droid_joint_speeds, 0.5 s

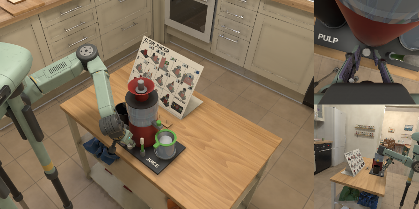R joints 38 102 100 118 100 95 41, 280 -458 59, 40 -12 -91, -29 -96 0, 34. Torso joints 617. Base. Camera -506 -743 1100, 71 14 -70, 18 -98 -1

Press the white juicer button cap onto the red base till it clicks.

[0.01, 0.19, -0.35, 0.04, -0.34, 0.22, -0.02, 0.38, -0.001, 0.000, 0.000, 0.000]
